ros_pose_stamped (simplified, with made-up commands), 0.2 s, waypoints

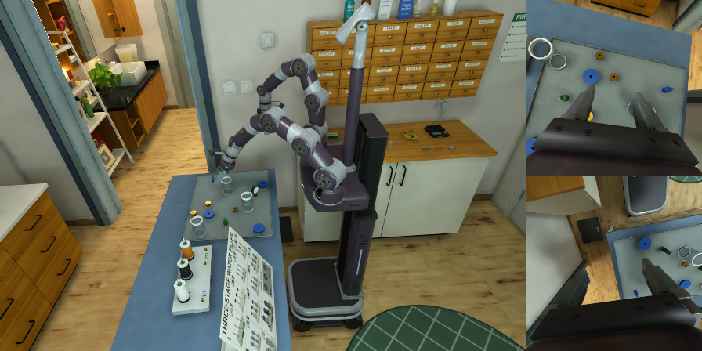R 300 -370 301, 0 0 -100, 0 100 0, 94. L 565 -90 189, 53 2 -85, 3 -100 -1, 67. Base. Camera 308 1186 1111, 2 -81 -59, -100 3 -6
right_pose: {position: {x: 0.3001, y: -0.3699, z: 0.3007}, orientation: {x: 0.000, y: 1.000, z: 0.001, w: 0.001}}
right_gripper: {position: 0.0940}
left_pose: {position: {x: 0.5652, y: -0.0900, z: 0.1890}, orientation: {x: -0.961, y: -0.013, z: -0.278, w: 0.007}}
left_gripper: {position: 0.0668}
base: {forward: 0.0000, left: 0.0000, turn_left: 0.000}

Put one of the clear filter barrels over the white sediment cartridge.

right_pose: {position: {x: 0.2999, y: -0.3697, z: 0.3008}, orientation: {x: 0.000, y: 1.000, z: 0.001, w: 0.002}}
left_pose: {position: {x: 0.5526, y: -0.1416, z: 0.1899}, orientation: {x: -0.962, y: 0.020, z: -0.274, w: -0.006}}
base: {forward: 0.0001, left: 0.0000, turn_left: 0.000}
